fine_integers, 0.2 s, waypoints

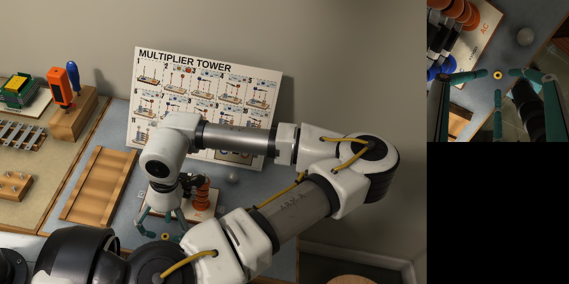R 306 -162 42, 0 0 -100, -100 2 0, 47, tips 0 -30 199, 26 16 200, -26 15 200. Base. Camera -137 -253 870, 68 0 -74, 10 -99 9
30634,-16172,4233,-21994,22386,-35,4742,0,-3014,19939,2617,1561,19960,-2572,1486,19955,0,0,0

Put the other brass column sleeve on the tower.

30597,-16130,2934,-21991,22384,-27,3880,0,-2514,19939,2217,1262,19960,-2172,1186,19955,1,-1,0
